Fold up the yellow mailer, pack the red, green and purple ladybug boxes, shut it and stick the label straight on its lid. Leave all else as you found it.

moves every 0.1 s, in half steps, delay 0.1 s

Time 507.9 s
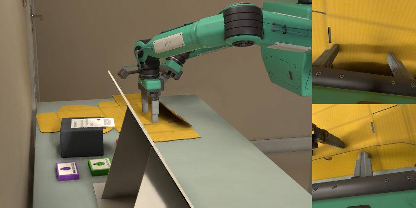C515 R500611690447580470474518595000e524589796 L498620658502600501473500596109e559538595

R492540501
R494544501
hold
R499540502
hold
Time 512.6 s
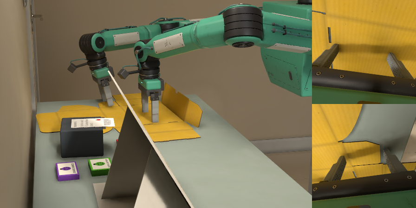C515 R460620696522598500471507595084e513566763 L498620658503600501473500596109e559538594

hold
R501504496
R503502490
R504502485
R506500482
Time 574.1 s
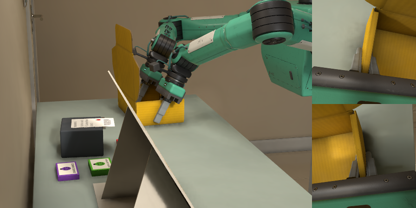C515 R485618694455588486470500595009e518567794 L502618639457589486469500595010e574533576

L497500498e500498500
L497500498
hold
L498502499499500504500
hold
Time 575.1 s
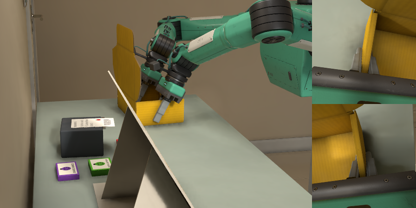C515 R485618694455588485470500595009e518567795 L501617639455588486470500595010e574532576

hold
hold
hold
R500498500500500503500 L500500500
R500484500499500504500 L500484500499500504500
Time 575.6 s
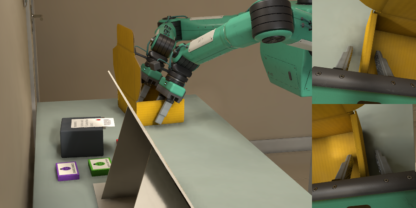C515 R485618694455588486470500595049e518566795 L501617639455588486470500595050e574532576

R500464500499500504500 L498460499
R499432502 L499430494
R496408505 L499406492e524452498
R494400511 L501400488
R496406515500498500500e503452510 L504408481e517478498
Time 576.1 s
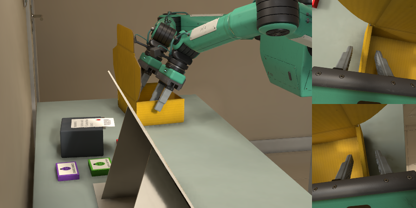C515 R484602694454587485469500595049e518558796 L501601638453587486470500595050e580523574

R500414510505476496500 L510432447501500496500e546482469
R504420505512448491500 L512462404503500492500e564496451
R506428502517430488500 L507486378503502490500e568518443
R506434499518426486500 L499502372504504485500e553528452
R502442501518426486500 L479514377504504481500
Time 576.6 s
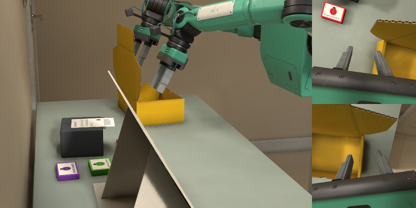C515 R484581696467592478435495576049e519548798 L502589617459590488471500596050e595524562

R495442504517424488500 L461520386505504476500
R480444503517424488500 L442528404506506469500
R466446502517426488500 L426534425506508465500
R445454504516428489500 L432538444508510463500
R424466508516428489500 L452540457508510463500e409540565
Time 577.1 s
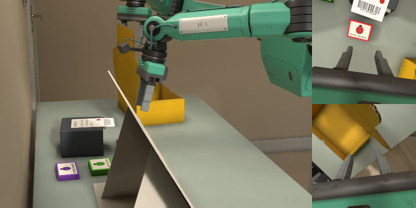C515 R478566697494598480401497516049e517542787 L487596590485599496477500597050e583533568

R432478511514434491500 L478528473506506475500e436528549
R455488514513444492500e496472432 L494510491503502490500
R480494513510466497500e500476460
R495496506504488501500
hold
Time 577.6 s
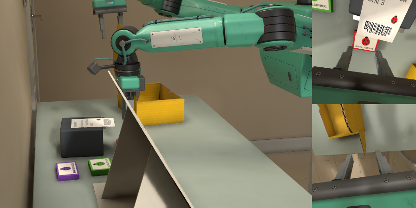C515 R465561699509599491405506470049e516536774 L483601585500600500481500598050e576536573

hold
hold
hold
R502498504
R502498507 L502496504
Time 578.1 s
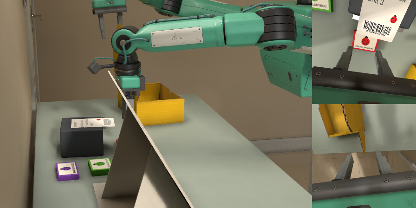C515 R464562699508599492405506470049e516536774 L483601585500600500481500598050e576536573

L502496504
L502496504
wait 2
L502498501500500500540
L502498501500500500540
L503498502500500500540
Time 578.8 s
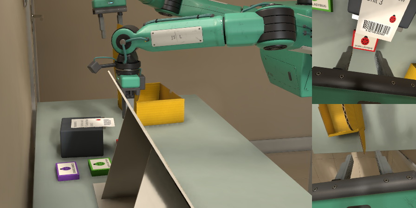C515 R464562699508599492405506470049e516536774 L483601586500600500481500598070e575536573

L503498502500500500527
hold
hold
L502506501
L500520503
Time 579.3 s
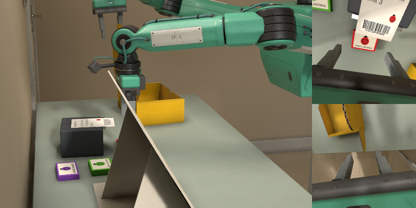C515 R464562699508599492405506470049e516536774 L483602586500600500481500598097e575537573

L500536503500502500500
L500550503
L500556503
L500556503e487526508
L502548501
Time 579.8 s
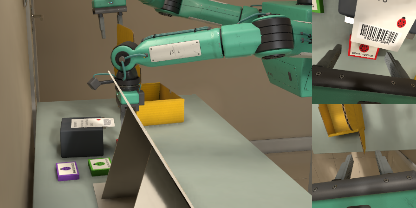C515 R464562699508599492405506470049e516536774 L482615586500600500481500598097e574543573

L502536501
L503522500
hold
hold
hold
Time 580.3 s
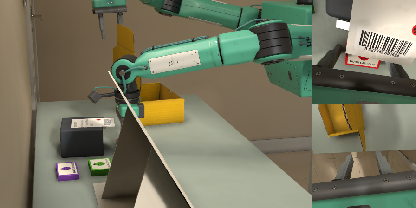C515 R464562699508599492405506470049e516536774 L482621586500600500481500598097e573545573

L502498501497500500475
hold
L502498501500500500500
hold
hold
hold
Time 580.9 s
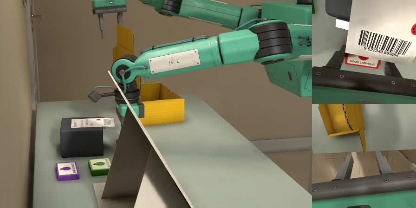C515 R464562699508599492405506470049e516536774 L482621586500600500481500598074e573545574

L502486501
L506468505
L528436513
R503496502 L553414522e539450474
L578418533e556446465
L592436544500498500500e562458461
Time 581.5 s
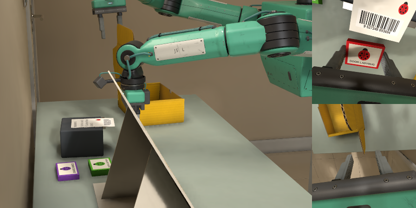C515 R464562699508599492405506470049e516536774 L490607589500600500481500598074e582535567

L596454555501496498500e558468466
L591464568501494498500e547472478
L570472590501492498500e517476498
L543480610501492498500e487476518
L512486621501494498500
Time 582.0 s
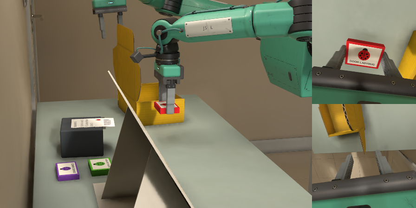C515 R465562699508599492405506470049e516536774 L511596607499600500477500597074e592527563

L489490622500494500500
L473492620500494500500e425488567
L465494616500494500500e423488577
L459494614e426490582
L459494612502498501500e429498585
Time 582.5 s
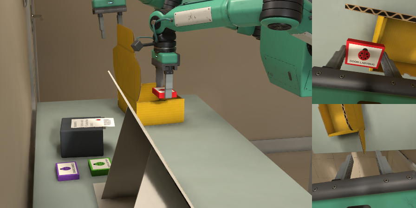C515 R464562699508599492405506470049e516536774 L505595642500600499471501596074e574523581

L464494595502498501500e441502576
L472496571500498500500
L484496538
hold
L503498500
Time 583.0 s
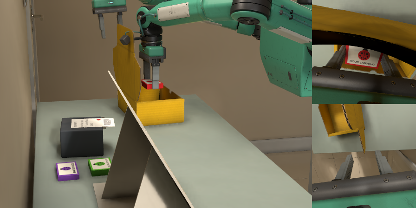C515 R464562700508599492405506470049e516536774 L498594658500600499470501595074e564523594

L503498500502500501500
L503502500
L503522500
L504548498
L504572498e486538499
